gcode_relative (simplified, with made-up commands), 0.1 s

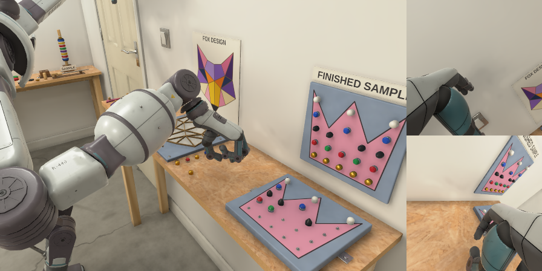R 617 -538 893, 0 -1 -100, 73 -69 1, 7, tips 24 38 133, 26 78 135, 8 54 92. L 560 94 1346, 36 4 -93, -93 1 -36, 119, tips 22 14 152, 30 -130 154, 6 -130 154. Base. Camera 249 -1147 1346, 39 80 -46, 89 -45 -3

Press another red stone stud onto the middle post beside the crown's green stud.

T1 G91 G1 X-1.0 Y24.2 Z-0.6 A0.0 B-0.1 C-0.5 S6.7
